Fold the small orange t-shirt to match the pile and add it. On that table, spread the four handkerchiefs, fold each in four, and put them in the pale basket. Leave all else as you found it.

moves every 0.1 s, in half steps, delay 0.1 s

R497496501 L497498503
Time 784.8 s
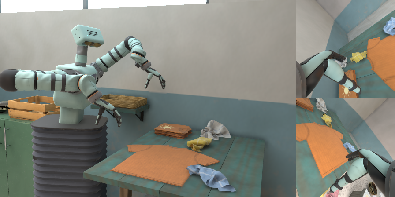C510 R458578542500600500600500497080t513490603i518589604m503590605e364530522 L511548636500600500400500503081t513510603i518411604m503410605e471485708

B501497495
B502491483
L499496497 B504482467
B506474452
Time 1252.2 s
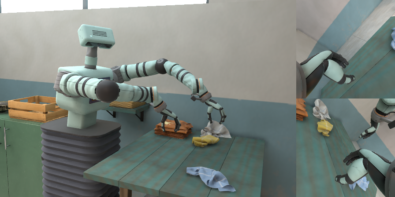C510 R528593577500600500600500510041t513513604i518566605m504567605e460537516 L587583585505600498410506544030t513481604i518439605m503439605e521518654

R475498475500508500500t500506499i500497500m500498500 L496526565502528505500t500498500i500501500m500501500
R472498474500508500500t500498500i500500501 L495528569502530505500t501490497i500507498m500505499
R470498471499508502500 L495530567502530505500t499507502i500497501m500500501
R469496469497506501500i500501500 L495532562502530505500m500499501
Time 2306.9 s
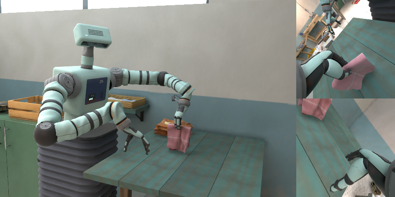C510 R490606535500600500599500488080t513490603i518589604m504588605e408577495 L543596603507598516542483589000t513466603i517453605m504453604e524539682

hold
hold
hold
hold
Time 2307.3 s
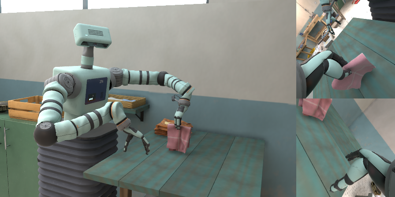C510 R490606535500600500599500488080t513490603i518589604m504588605e408577495 L543596603507598516542483589000t513466603i517453605m504453604e524539682

hold
hold
hold
hold
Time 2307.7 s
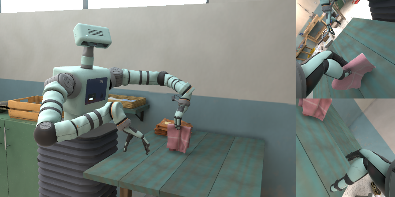C510 R490606535500600500599500488080t513490603i518589604m504588605e408577495 L543596603507598516542483589000t513466603i517453605m504453604e524539682

hold
hold
hold
hold
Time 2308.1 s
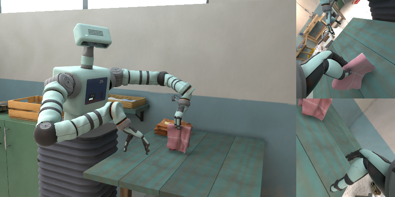C510 R490606535500600500599500488080t513490603i518589604m504588605e408577495 L543596603507598516542483589000t513466603i517453605m504453604e524539682

hold
hold
hold
hold
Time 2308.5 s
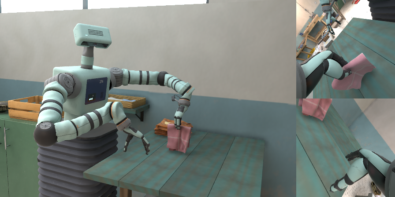C510 R490606535500600500599500488080t513490603i518589604m504588605e408577495 L543596603507598516542483589000t513466603i517453605m504453604e524539682

hold
L496498499506498496500
L495500496513498494500
L493502491521500491500
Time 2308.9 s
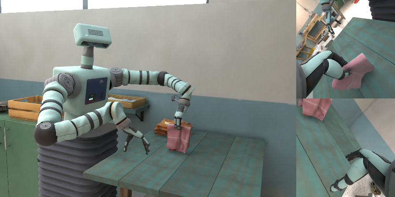C510 R490606536500600500599500488080t513490603i518589604m504588605e408577495 L543596602509598519541479589000t513466603i517453605m504453604e524538680

L492504486526500489500
L491506484524500488500
L489508483521500489500
L488512482516500493500
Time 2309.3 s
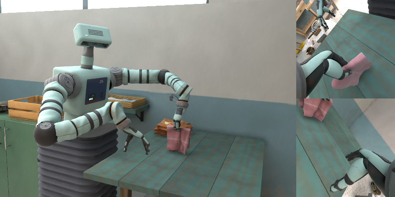C510 R490606535500600500599500488080t513490603i518589604m504588605e408577495 L542598600517592536539461583000t513466603i517453605m504453604e525534669

L486516480511500494500
L487518478508500495500
L487518478508500495500
L487518478506500496500
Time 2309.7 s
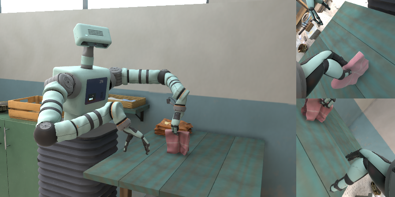C510 R490606535500600500599500488080t513490603i518589604m504588605e408577495 L540602595520587544537451579000t513466603i517453605m504453604e525536661

L487518478
L486518480503500499500
L488518480
L488520480501500498500
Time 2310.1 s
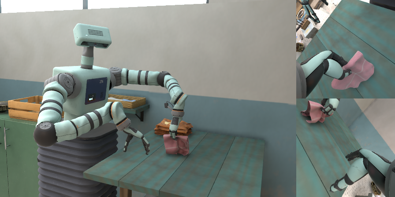C510 R490606535500600500599500488080t513490603i518589604m504588605e408577495 L537607590521585547536448578000t513466603i517453605m504453604e524538654

L486520480501502498500
L488518480e493510469
L488520480500500500500
L486520480
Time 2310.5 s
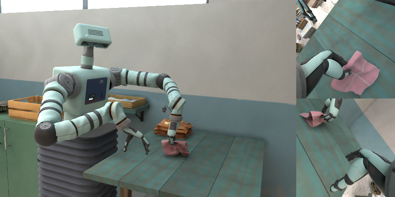C510 R490606535500600500599500488080t513490603i518589604m504588605e407576495 L535612585522585548536447577000t513466603i517453605m504453604e522541648

L486520480
L488518480
L490518481
L490516481
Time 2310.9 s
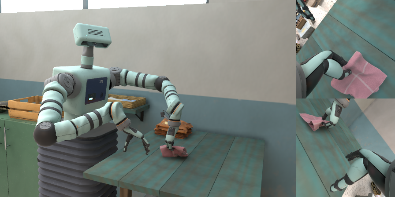C510 R490606535500600500599500488080t513490603i518589604m504588605e407577495 L533617580522585548536447577000t513466603i517453605m504453604e520545643

L489516483498500499500
L491514486496500500500
L490512487
L492512488497500501500
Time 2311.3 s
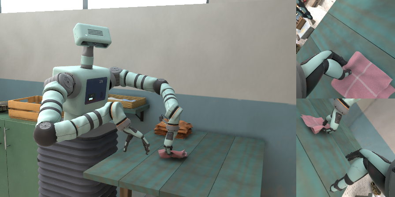C510 R490606535500600500599500488080t513490603i518589604m504588605e407577495 L531621575522586547536448578000t513466603i517453605m504453604e519548639

L492510488495500502500
L492506488
L494506489496500500500
L495504492495500502500
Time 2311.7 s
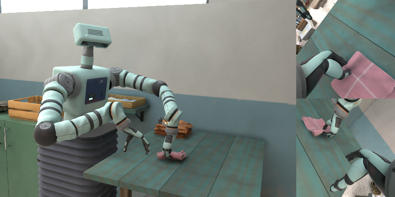C510 R490606535500600500599500488080t513490603i518589604m504588605e407576495 L529624572521587545537451579000t513466603i517453605m504453604e517550637

L495500496495500502500
L496498500
hold
hold
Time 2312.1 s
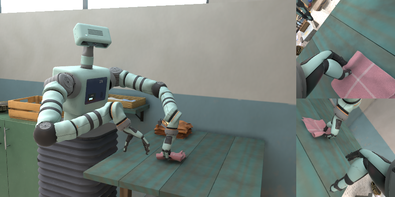C510 R490606535500600500599500488080t513490603i518589604m504588605e407577495 L528625571520588542537453580000t513466603i517453605m504453604e517551637

hold
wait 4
L500490504
L502484507
L502478511
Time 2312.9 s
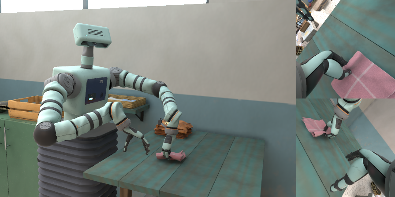C510 R490606535500600500599500488080t513490603i518589604m504588605e407577495 L529623571520588542537453580000t513466603i517453605m504453604e518550638

L505472515
L505468515
L504468517502500501500
L505468519503500499500
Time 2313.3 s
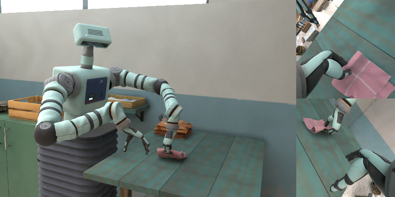C510 R490606535500600500599500488080t513490603i518589604m504588605e407577495 L530617574520588543537453580000t513466603i517453605m504453604e520546642

L507466520503500497500
L507466522505500498500
L508466524505500498500
L508466524504500500500
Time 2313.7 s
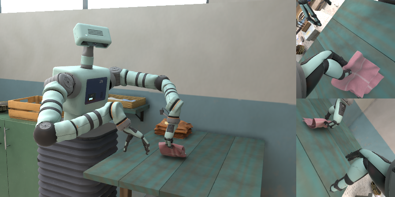C510 R490606535500600500599500488080t513490603i518589604m504588605e407577495 L532610579522587545536450578000t513466603i517453605m504453604e521541645

L508464524504500500500
L508462524505500498500
L507462526508498497500e503468510
L509460527510498497500e500464504
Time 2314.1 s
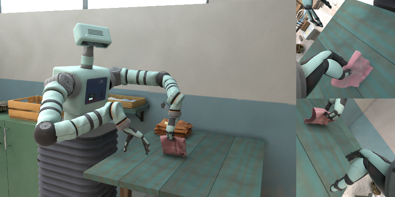C510 R490606535500600500599500488080t513490603i518589604m504588605e408577495 L534603584523584549535446577000t513466603i517453605m504453604e523535649

L507458526510498495500
L507454526510498495500
L506454528512498496500
L508452529512496496500
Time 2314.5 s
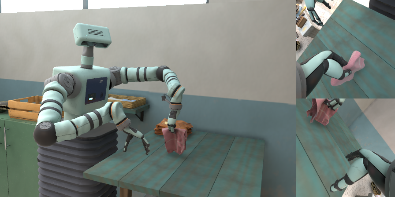C510 R490606535500600500599500488080t513490603i518589604m504588605e407577495 L536593590525579556532439572000t513466603i517453605m504453604e523527651

L508454529510496495500
L506460524508498495500
L504470519507500498500
L502484511504500500500
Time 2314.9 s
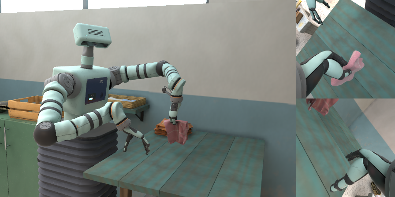C510 R490606535500600500599500488080t513490603i518589604m504588605e407577495 L538585595526575561529434569000t513466603i517453605m504453604e522521653

hold
hold
hold
hold
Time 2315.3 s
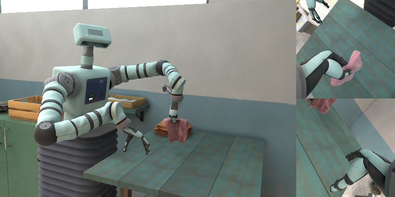C510 R490606535500600500599500488080t513490603i518589604m504588605e407577495 L538584595526574562529433568000t513466603i517453605m504453604e522520653

hold
hold
hold
hold
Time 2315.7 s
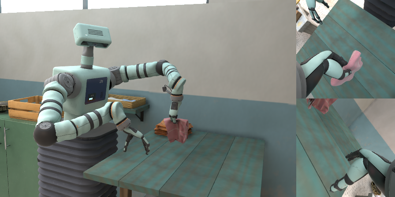C510 R490606535500600500599500488080t513490603i518589604m504588605e407577495 L538584595526574562529433568000t513466603i517453605m504453604e522520653

hold
hold
hold
hold
hold
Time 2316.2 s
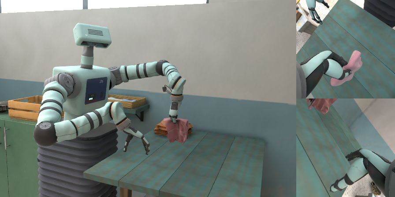C510 R490606535500600500599500488080t513490603i518589604m504588605e407576495 L538584595526574562529433568000t513466603i517453605m504453604e522520653

hold
L499494504493498502500
L500492504488498504500
L501490509483498506500
L501488509478498507500
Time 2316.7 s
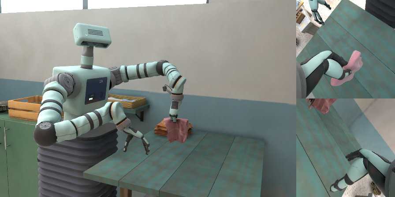C510 R490606535500600500599500488080t513490603i518589604m504588605e407577495 L538584595524578557530438573000t513466603i517453605m504453604e523521658

L503488510476496508500
L503488510475496510500
L500488511475496510500
L501488509476498508500
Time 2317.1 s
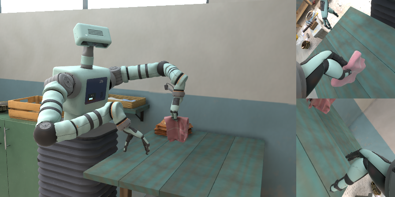C510 R490606535500600500599500488080t513490603i518589604m504588605e407577495 L538582597518589542531455584000t513466603i517453605m504453604e524523669

L501488509477498508500
L501488509477496510500
L503488510475496510500
L503490510476496508500
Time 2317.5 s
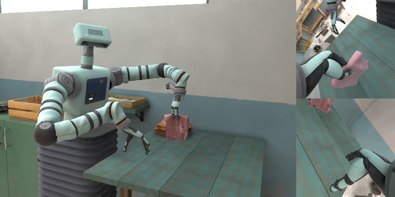C510 R490606535500600500599500488080t513490603i518589604m504588605e407577495 L539580598510596525531473591000t513466603i517453605m504453604e524527678

L503490510476496508500
L501488509476498508500
L501488509476498508500
L501490509477496510500
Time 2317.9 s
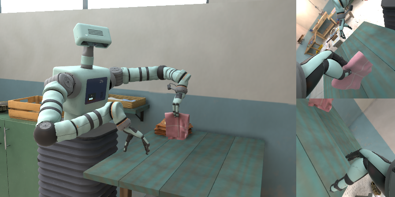C510 R490606535500600500599500488080t513490603i518589604m504588605e407577495 L539578599504600506530493595000t513466603i517453605m504453604e522531687

L501490509477496510500
L501490509476496508500
L501490509476496508500
L501492509476498508500e490520526
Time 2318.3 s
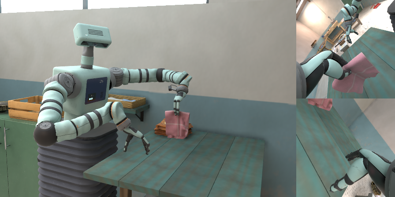C510 R490606535500600500599500488080t513490603i518589604m504588605e407577495 L540576600498599488527512595000t513466603i517453605m504453604e520536694

L500492506480498507500
L500494504487498506500
hold
L497498501498500499500
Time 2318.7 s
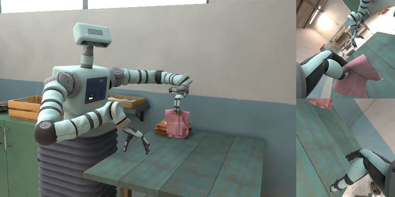C510 R490606536500600500599500488080t513490603i518589604m504588605e407576495 L540575601493597476525525594000t513466603i517453605m504453604e519538697

L497496501498500499500
hold
hold
hold
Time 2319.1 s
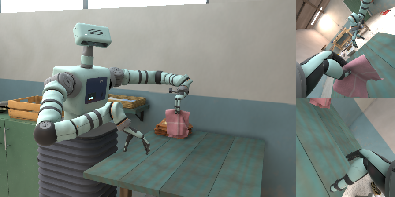C510 R490606535500600500599500488080t513490603i518589604m504588605e407576495 L540575601494597475525526593000t513466603i517453605m504453604e519539698

hold
hold
hold
hold
hold
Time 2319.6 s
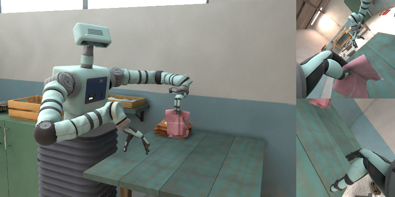C510 R490606535500600500599500488080t513490603i518589604m504588605e407576495 L540575601494597475525526593000t513466603i517453605m504453604e519539698

hold
hold
hold
R499492502 L497484501502494501500
R502486501500498500500 L499470504502486501500
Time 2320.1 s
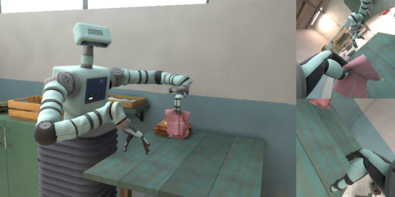C510 R490605536500600500599500488080t513490603i518589604m504588605e408576495 L540574601494597475523526594000t513466603i517453605m504453604e519538698

R502480501 L497456507503478499500
R502478501 L498444510504472500500
R502476501500498500500 L499440508504468501500
R502474501 L499440508504468501500
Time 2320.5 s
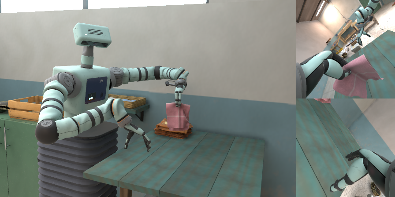C510 R491601536500600500599500489080t513490603i518589604m504588605e410574494 L540564602498597477503523597000t513466603i517453605m504453604e516528702

R504474501500498500500 L501438509504470500500
R504476501 L501438509504470500500
R504474501500498500500 L499438508504468500500
R502474501 L499442508504470500500
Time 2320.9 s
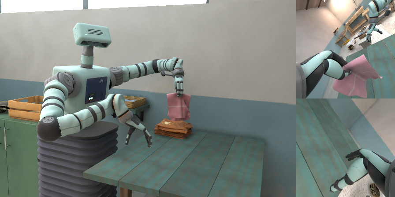C510 R492596536500600500600500490080t513490603i518589604m504588605e412570493 L541550604504598481479520596000t513466603i517453605m504453604e513518704

R502480501500498500500 L500452506504476500500
R502486501 L499464504502482501500
R500492500 L499480504
hold
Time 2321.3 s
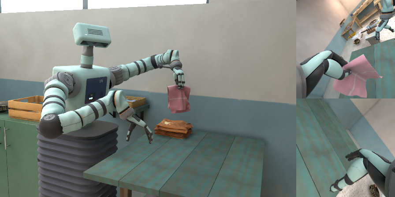C510 R493593536500600500600500491080t513490603i518589604m504588605e413569492 L542543605506598483466518592000t513466603i517453605m504453604e511513704

R497496501
hold
hold
hold
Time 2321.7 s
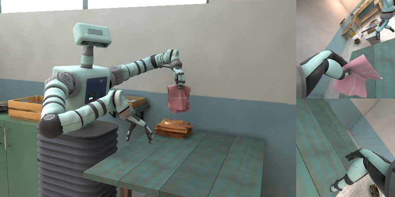C510 R493593536500600500600500491080t513490603i518589604m504588605e413568492 L542543605506598483467518593000t513466603i517453605m504453604e511513704

L496498499
hold
hold
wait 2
B499499504
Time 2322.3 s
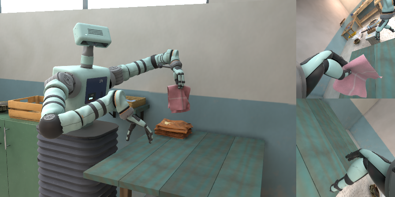C510 R493593536500600500600500491080t513490603i518589604m504588605e413568492 L541543605506598483467518593000t513466603i517453605m504453604e512513704

B497498514
L496496500 B496497525
B494495535
B492493546
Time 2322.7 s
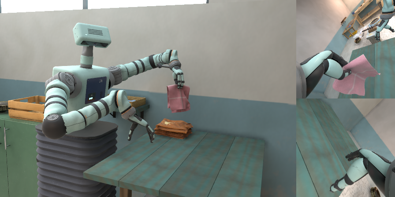C510 R496593540500600500600500497080t513490603i518589604m504588605e420568492 L540543612507598484461518591000t513466603i517453605m504453604e503513711

B490492555
B489491562
B488490568
B487489572
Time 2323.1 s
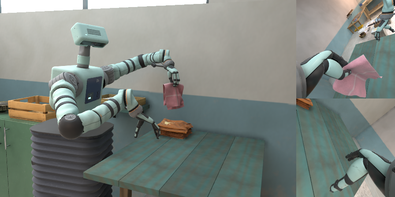C510 R503593555500600500599500515080t513490603i518589604m504588605e438568495 L534543633510598485446518582000t513466603i517453605m504453604e478513725

B487489575
B487488576
B486488575
B487489573
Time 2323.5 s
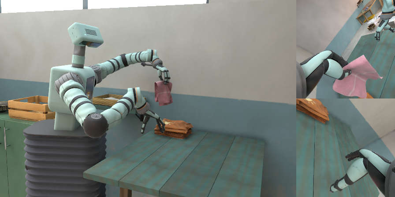C510 R509593576500600500593500537080t513490603i518589604m504588605e460568502 L521543659513598488428518568000t513466603i517453605m504453604e445513735

B488490569
B489491563
R500498500 B490492556
B492493547
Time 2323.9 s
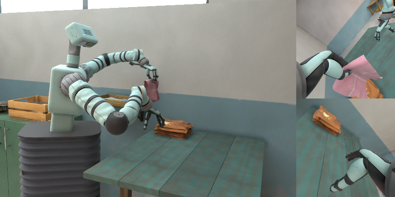C510 R509593595500600500583500556080t513490603i518589604m504588605e476568513 L504543679515598491416518551000t513466603i517453605m504453604e416513738

B493494537
B495496527
B497498516
hold
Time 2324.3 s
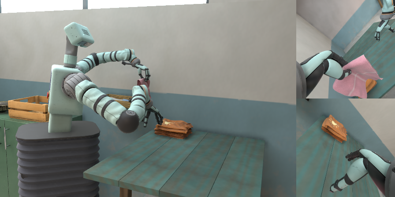C510 R508593604500600500577500564080t513490603i518589604m504588605e482568518 L494543688516598492411518542000t513466603i517453605m504453604e403513737

hold
hold
hold
hold
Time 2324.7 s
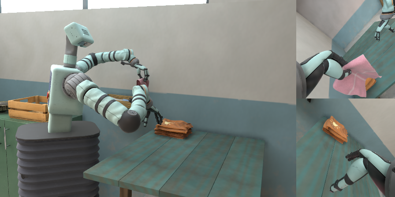C510 R508593605500600500577500564080t513490603i518589604m504588605e482568518 L494543688516598492411518542000t513466603i517453605m504453604e402513737

hold
hold
hold
hold
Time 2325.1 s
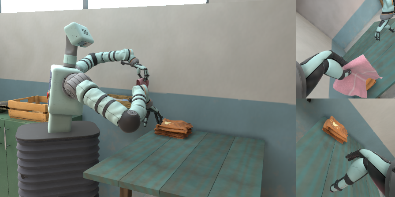C510 R508593605500600500577500564080t513490603i518589604m504588605e482568518 L493543688516598492411518542000t513466603i517453605m504453604e402513737

hold
hold
hold
hold
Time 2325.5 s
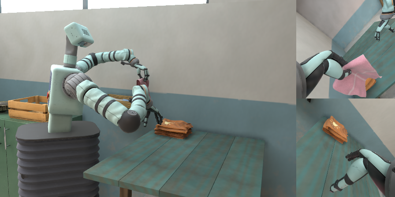C510 R508593605500600500577500564080t513490603i518589604m504588605e482568518 L494543688516598492411518542000t513466603i517453605m504453604e402513737

hold
hold
hold
hold
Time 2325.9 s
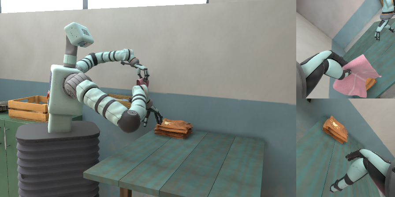C510 R508593605500600500577500564080t513490603i518589604m504588605e482568518 L494543688516598492411518542000t513466603i517453605m504453604e402513737

L508496514
L519496533
L530498550499498497500
L534498561
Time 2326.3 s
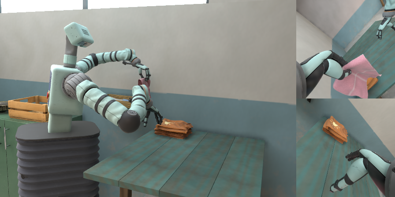C510 R508593605500600500577500564080t513490603i518589604m504588605e482568518 L498543695517598492411518541000t513466603i517453605m504453604e404515737

L530498561500498496500
L524500554
L518500548499498497500
L512502541500498496500
